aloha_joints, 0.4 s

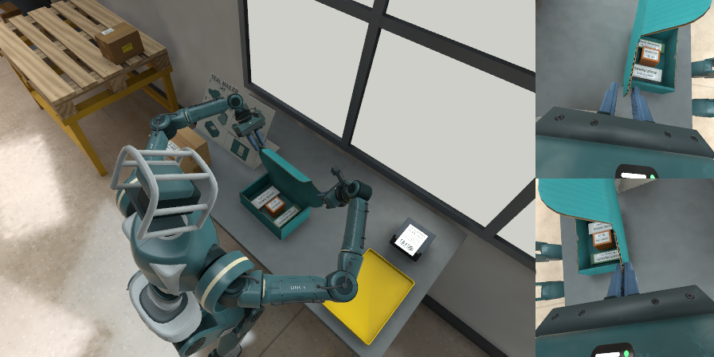R joints 83 47 -68 81 115 -83 -55, 534 -177 197, 1 64 -77, 100 -2 0, 2. L joints 93 45 -84 74 125 -79 -65, 551 171 198, -1 -65 -76, -100 5 -3, 24. Torso joints 301. Base. Camera -117 -547 1234, 43 43 -79, 70 -71 -1
[1.625, 0.780, -1.458, 1.292, 2.179, -1.379, -1.127, 0.22, 1.450, 0.824, -1.183, 1.406, 2.014, -1.448, -0.953, 0.02, 0.301, 0.000, 0.000, 0.000]

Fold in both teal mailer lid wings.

[1.623, 0.755, -1.472, 1.325, 2.165, -1.331, -1.074, 0.00, 1.441, 0.836, -1.185, 1.429, 2.005, -1.427, -0.940, 0.00, 0.305, 0.000, 0.000, 0.000]
